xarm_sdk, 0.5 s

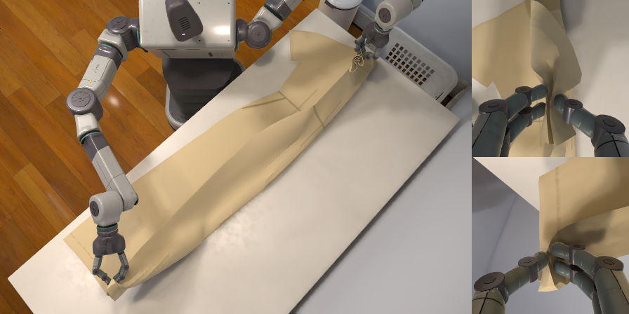R 1043 -197 210, 89 3 -46, -21 92 -33, 3, tips 0 -10 143, 12 9 144, -12 10 145. L 263 642 249, -4 -3 -100, 79 61 -5, 5, tips 0 12 145, 12 -11 147, -12 -10 146. Camera 1018 183 1351, -31 0 -95, 0 100 0
right.set_servo_cartesian([1043.2, -196.9, 210.5, -144.3, 55.4, -136.7])
right.set_gripper_position(18)
right.move_thumb(0.0, -10.2, 143.5)
right.move_index(11.5, 9.0, 144.1)
right.move_middle(-11.5, 10.1, 144.6)
left.set_servo_cartesian([263.5, 642.3, 249.0, -177.2, -0.2, 127.8])
left.set_gripper_position(31)
left.move_thumb(0.0, 11.6, 145.3)
left.move_index(11.5, -10.7, 146.6)
left.move_middle(-11.5, -9.5, 145.9)

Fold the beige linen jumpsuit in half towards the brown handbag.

right.set_servo_cartesian([1045.5, -197.5, 178.5, -144.1, 54.7, -136.6])
right.set_gripper_position(4)
right.move_thumb(0.0, 5.4, 135.4)
right.move_index(11.5, -1.1, 140.0)
right.move_middle(-11.5, -1.3, 139.9)
left.set_servo_cartesian([263.3, 642.2, 249.2, -177.1, -0.3, 127.8])
left.set_gripper_position(0)
left.move_thumb(0.0, 2.1, 141.1)
left.move_index(11.5, -3.1, 143.3)
left.move_middle(-11.5, -3.9, 143.5)
